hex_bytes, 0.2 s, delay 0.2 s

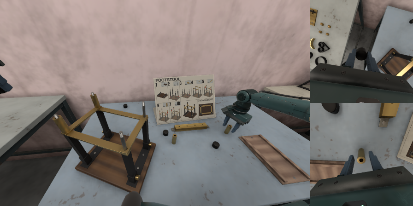R 430 454 423, 0 100 0, -39 0 92, 44. L -511 147 313, -21 93 31, 97 16 20, 31. Base. Head -10 34. Camera 504, 0 56 83, 100 0 0

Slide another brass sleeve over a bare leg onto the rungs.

800800800800800800F81800800800800800800FCC800800800800800
